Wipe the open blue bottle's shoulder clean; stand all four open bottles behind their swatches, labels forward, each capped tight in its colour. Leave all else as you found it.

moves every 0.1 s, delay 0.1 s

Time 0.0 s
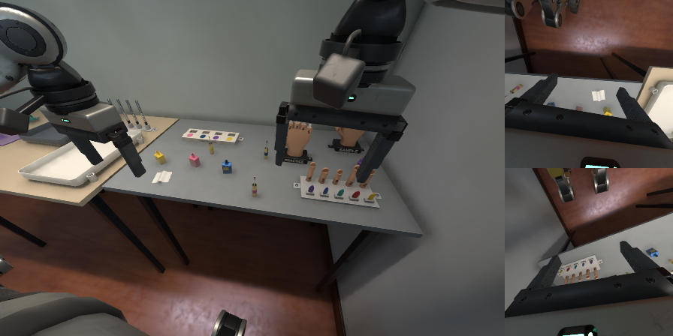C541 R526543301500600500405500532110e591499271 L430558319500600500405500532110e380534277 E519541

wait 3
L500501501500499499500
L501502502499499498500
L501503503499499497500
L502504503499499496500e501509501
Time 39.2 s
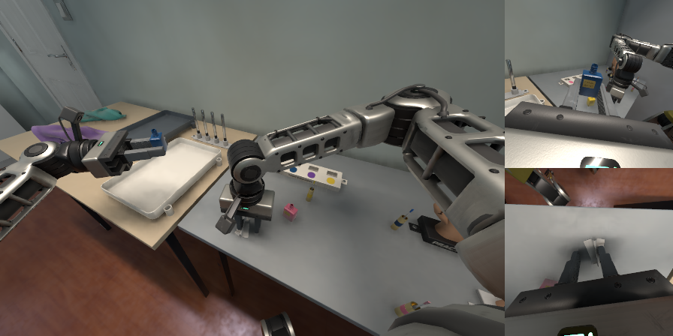C541 R498600308500600500402500519034e568530321 L451553333597500525525500403030e389567249 E484541

R499471501500501500500
R496461504500504500500
R492454509500509500500
R487450514500515500517
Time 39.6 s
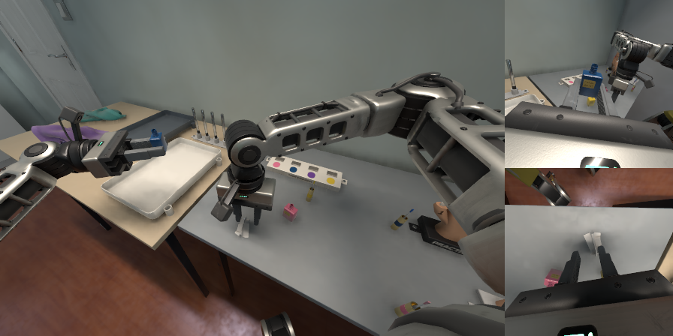C541 R497586310500600500403500523034e568523321 L451553333597500525525500403030e389567249 E484541

R481451520500522500500e484473498
R476453524500527500500e478474498
R474455527500529500500e474475497
R473455528500530500500 L501500500
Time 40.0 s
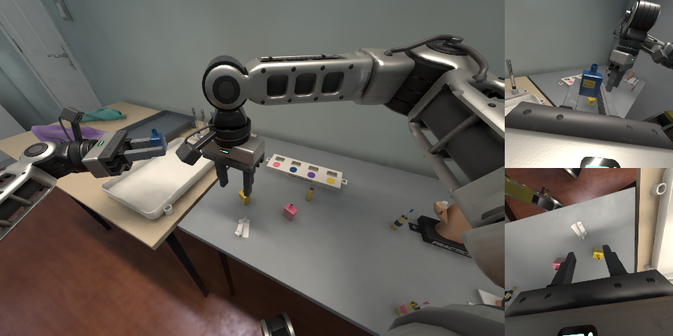C541 R489566318500600500416500554051e559512320 L451553333597500525525500403030e389567249 E484541

R473456529500531500500 L506500502
R473456529500531500500 L513500504
R475459528501530500500 L524500507
R477465525501527500500 L531500509
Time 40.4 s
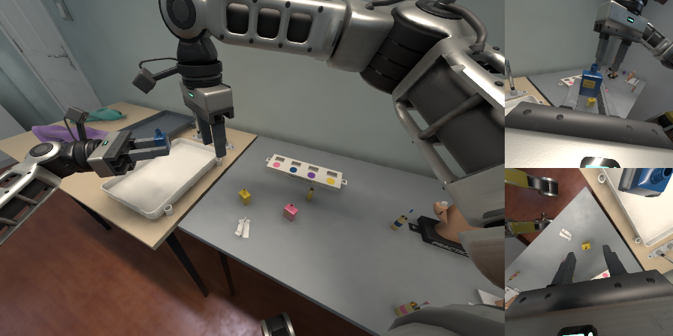C541 R479549329500600499444501583051e549505317 L453553333597500525525500403030e390567250 E484541

R482475520501521500500 L535499510
R487485514500515500500 L534499510
R493494508500508500500 L527500507
R497500504501503500500 L519500505
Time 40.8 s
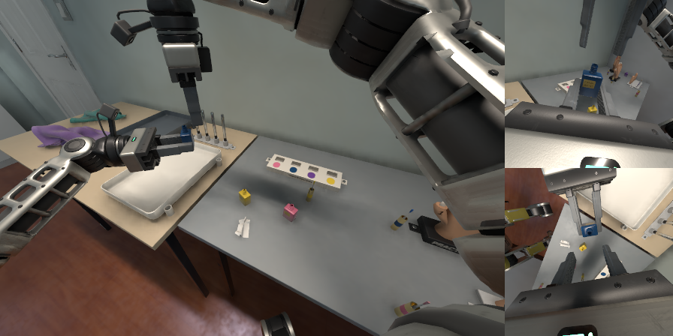C541 R470537338500600499474501597051e535501313 L469553338597500524524500403030e397569257 E484541

L509500503
L503500501
hold
hold
R500507500
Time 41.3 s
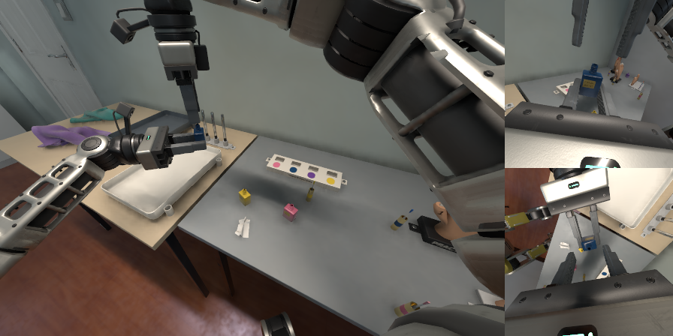C541 R470538338500600500475500597051e535501313 L472553339597500525525500403030e398569258 E484541

R499514500
R499522500
R500526500e505508505
R500521500
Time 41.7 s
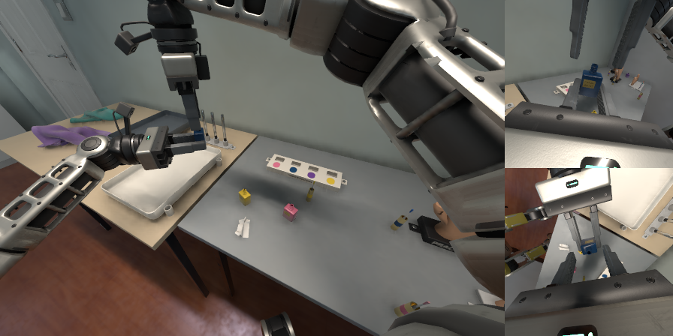C541 R469543338500600500475500597051e536503314 L472553339597500525525500403030e398569258 E484541

R500512500
R500505500
R500502500
hold
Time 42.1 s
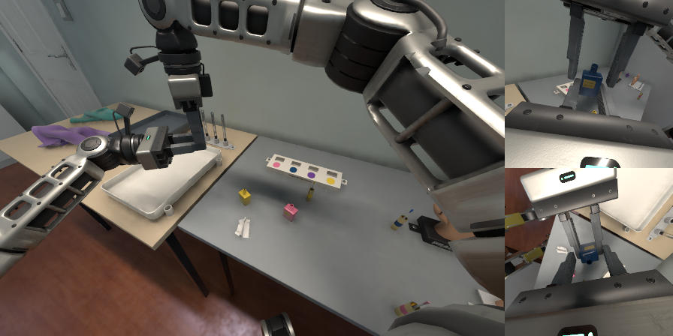C541 R470549338500600500475500597051e537505315 L472553339597500525525500403030e398569258 E484541

R500500500500500500460
R500499500500500500460
R500499500500500500460
R500500500500500500490
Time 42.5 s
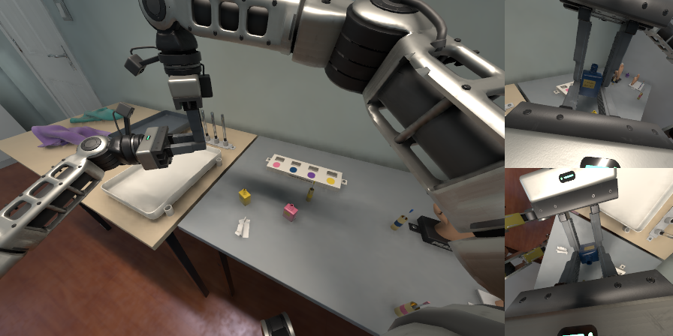C541 R470550338500600500475500597030e537505315 L472553339597500525525500403030e398569258 E484541

R500500500500500500490 L500500500500500500526
R500500500500500500490
hold
hold
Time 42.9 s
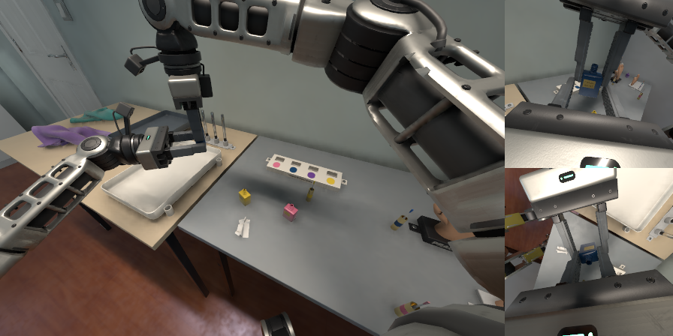C541 R470550338500600500475500597030e537505315 L472553339597500525525500403056e398569258 E484541

hold
hold
R500493500 L492500498500500501500
R502487500 L485500496500500502500
R506485502500498500500 L479501494502501506500
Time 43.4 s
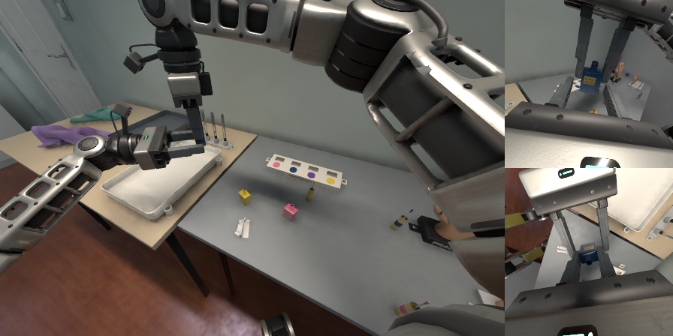C541 R470547338500600500475500597030e537504315 L469553338597502525525500403056e396569257 E484541

R514489506500495500500 L479503493504502512500
R523496511500492500500 L483505493508503521500
R531504514500489500500 L491507493510505529500
R540516517499486500500 L497508495511507534500
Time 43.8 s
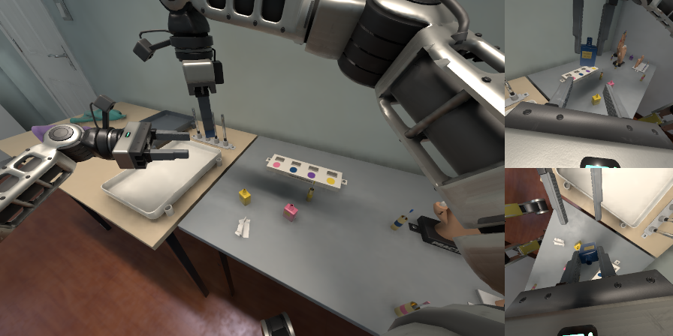C541 R477544341500600500467500594030e541503316 L463555335595521522520513403056e392563256 E484541

R545526520499485500500e542514507 L500509496511509536500
R547531521500484500500e541515505 L500509496510511536500
R547531521500484500500e540517502 L499508495509514536500e506463521
R547531521500484500500 L498507495508516535500
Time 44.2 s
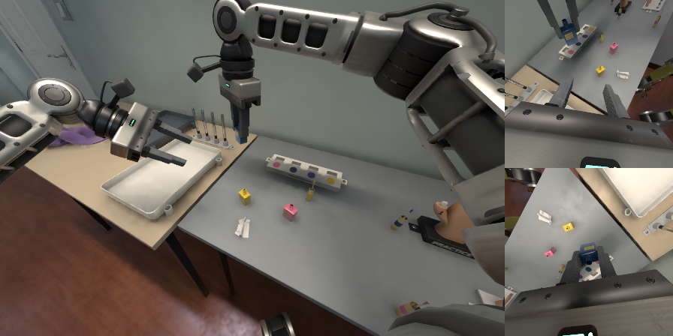C541 R498557351500600500444500583030e562511319 L462559333571568515488533406056e391545265 E484541

R547530521500483499500 L497505496506517535500
R547530520500483499500 L496505495503518534500
R547530520500484500500 L496504495501520533500
R547530521500484500500e529515493 L496503496499519531500
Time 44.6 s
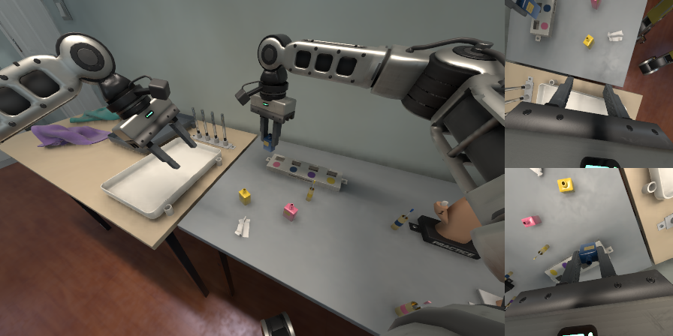C541 R518570360500600499426501567030e576519318 L460561331532594506449523417056e400532275 E484541

R546530521501484500500e525514493 L497502496498517528500
R541529518501485500500e521513493 L497501497498513521500
R535528515500487500500e515512495 L498501498499509513500e513485506
R526522511500491500500 L499500499500505506500
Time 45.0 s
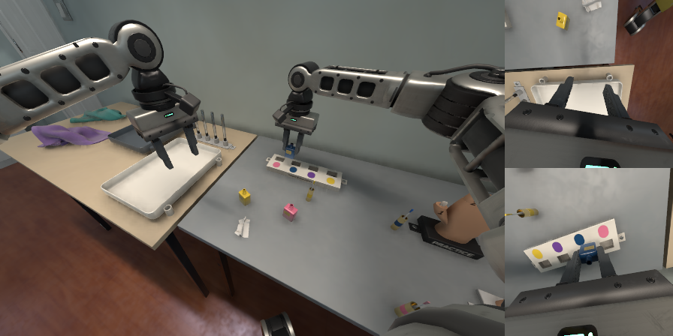C541 R536582367500600500413500550030e585525315 L459561330501600500430501429056e409523280 E484541

R518517508500494499500
R508510504 L501500500500500500500
R502506502
R500502500 L500500500
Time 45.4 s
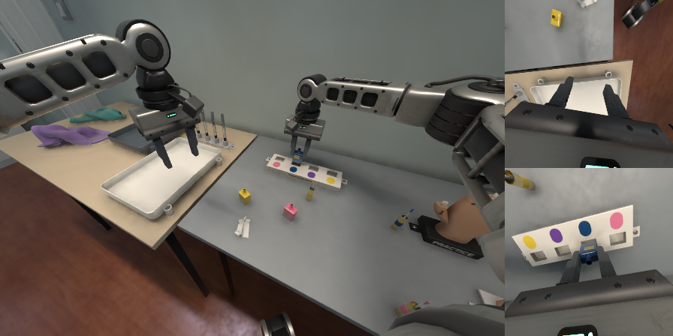C541 R541587370501600500411501545030e586527315 L459561330500600500429500430056e409522280 E484541

hold
hold
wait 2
R500501500501499501500
R500503500
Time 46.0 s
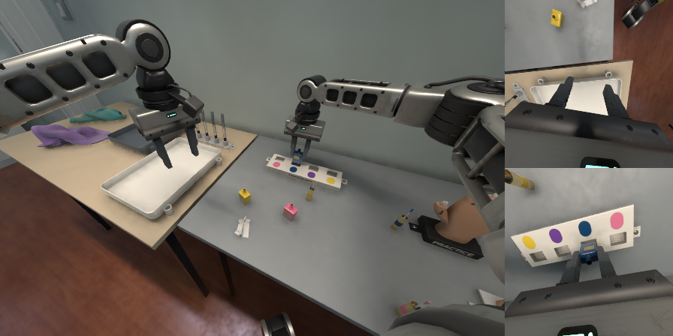C541 R541588370501600500411501545030e586527315 L459561330500600500429500430056e409522280 E484541

R500505500
R499507500
R499508500
R500508500500499500500
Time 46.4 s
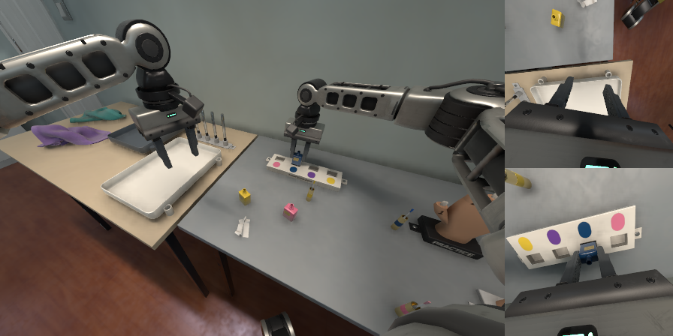C541 R540590370500600501410500544030e587528314 L459561330500600500429500430056e409522280 E484541

R500506500
R500507500
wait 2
R500509500
R500511500
R500515500
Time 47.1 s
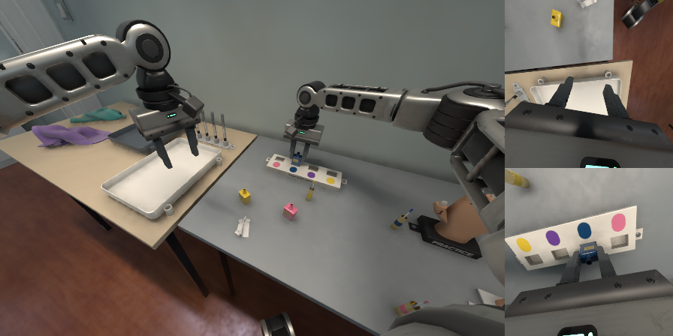C540 R540591370500600501410500544030e587529315 L459561330500600500429500430056e409522281 E484541

R500520500
R500524500
R501527500
R501526499
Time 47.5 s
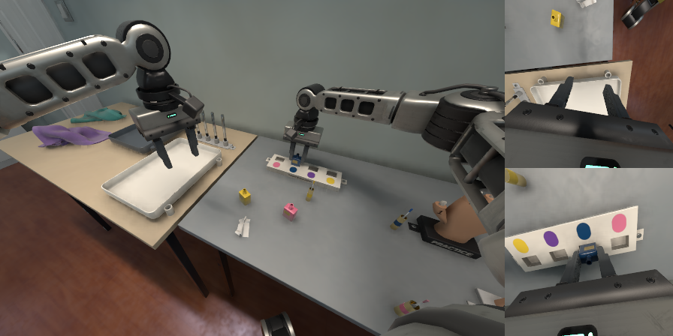C540 R540593371500600502410499544030e587530315 L459561330500600500429500430056e409522281 E484541

R501523499499500500500
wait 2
R500516499
R500511499
R500506499
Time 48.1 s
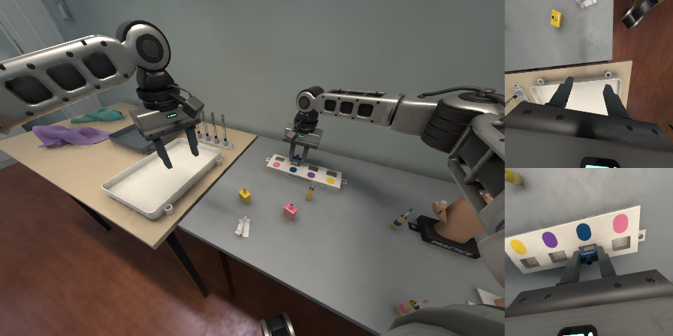C540 R540594371500600502410499543030e587530315 L459561330500600500429500430056e409522281 E484541

R500502499499500500517
R500500499
R500500500
hold
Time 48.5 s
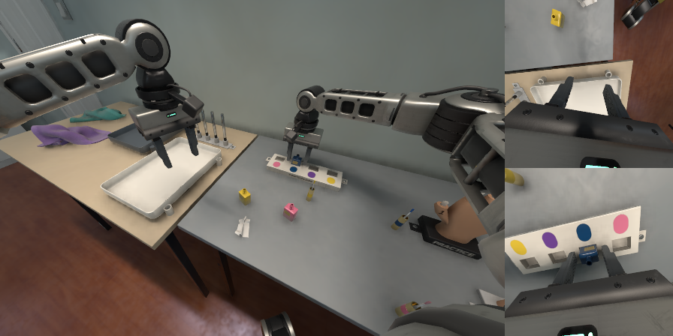C541 R540594370500600501410499543047e587530314 L459561330500600500429500430056e409522280 E484541

R500499500 L500501501500501500500
R500492499 L499501505500506500500
R498483498500501500500 L497501510500512500500
R492475493500503500500e500485499 L494500517500520500500
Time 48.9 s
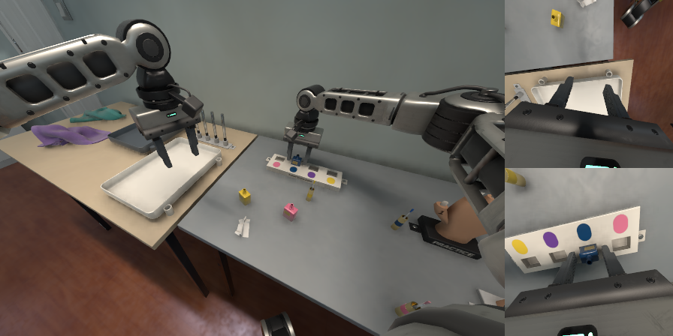C541 R540592370500600501410499543047e587530314 L459561331500600500426500432056e410522281 E484541

R483473486500505500508e498484500 L492500523500527500500
R472479476500508500500 L492500525500531500500
R463487468499511500500 L493500525500530500500
R457492464499512500500 L494500520501524500500
